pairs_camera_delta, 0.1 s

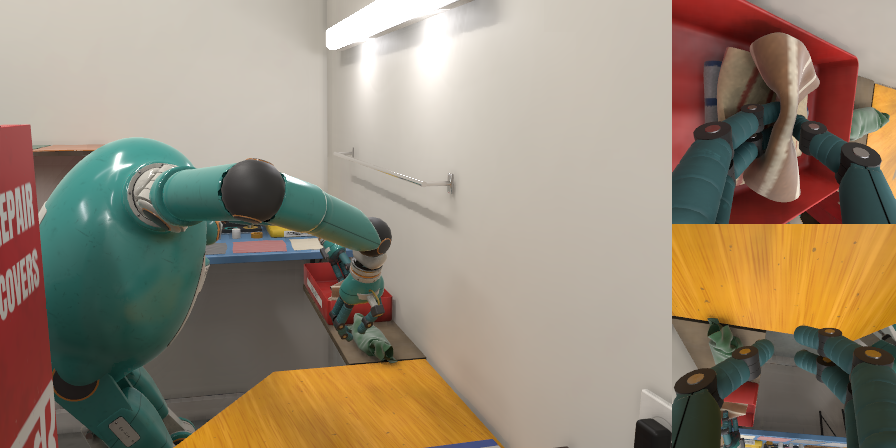R 38 213 1307, -12 81 57, -91 15 -39, 16, tips 0 -17 146, 12 16 146, -12 16 146. L 47 171 1839, 43 82 -37, 18 -49 -85, 1, tips 0 11 147, 12 -7 147, -12 -8 148. Base. Camera 1276, 0 -98 -18

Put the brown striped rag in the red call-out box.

R: thumb thumb_x=+0 thumb_y=-1 thumb_z=+0 index index_x=+0 index_y=+0 index_z=+0 middle middle_x=+0 middle_y=+0 middle_z=+0 | L: position x=+0 y=+2 z=+5 grip=-1 thumb thumb_x=+0 thumb_y=-21 thumb_z=-10 index index_x=+0 index_y=+15 index_z=-8 middle middle_x=+0 middle_y=+17 middle_z=-8 | base forward=+0 left=+0 turn_left=+0.0
